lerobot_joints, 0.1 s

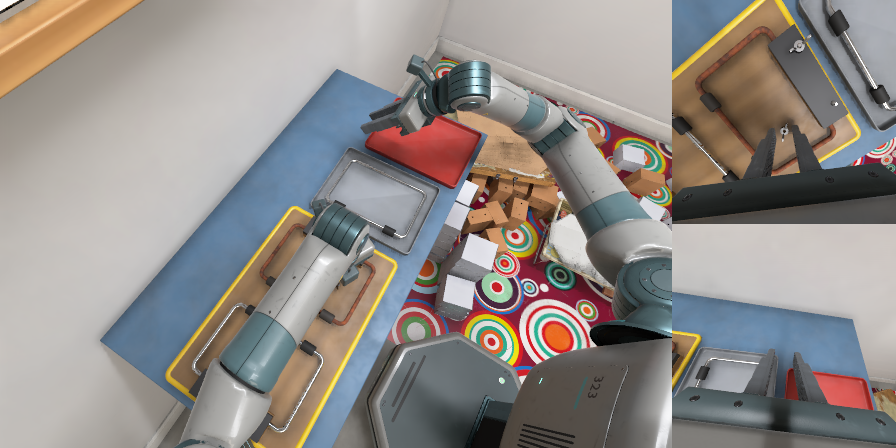R joints 57 60 -33 118 -122 89 39, 667 -390 128, 67 3 -74, 4 -100 0, 34. L joints 94 12 -87 101 -85 93 65, 534 -33 37, -1 0 -100, -42 -91 0, 30. Torso joints 529. Camera 442 141 735, 22 -38 -90, -84 -55 3
{"right_j1.pos": 56.8, "right_j2.pos": 59.8, "right_j3.pos": -32.7, "right_j4.pos": 117.9, "right_j5.pos": -121.5, "right_j6.pos": 89.3, "right_j7.pos": 38.5, "right_grip.pos": 27, "left_j1.pos": 94.2, "left_j2.pos": 11.8, "left_j3.pos": -87.4, "left_j4.pos": 100.8, "left_j5.pos": -85.1, "left_j6.pos": 93.0, "left_j7.pos": 64.6, "left_grip.pos": 23, "t1.pos": 529.2}

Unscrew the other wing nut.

{"right_j1.pos": 56.8, "right_j2.pos": 59.9, "right_j3.pos": -32.6, "right_j4.pos": 117.8, "right_j5.pos": -121.5, "right_j6.pos": 89.3, "right_j7.pos": 38.5, "right_grip.pos": 27, "left_j1.pos": 96.1, "left_j2.pos": 8.3, "left_j3.pos": -85.4, "left_j4.pos": 93.1, "left_j5.pos": -83.7, "left_j6.pos": 95.3, "left_j7.pos": 45.6, "left_grip.pos": 23, "t1.pos": 529.1}
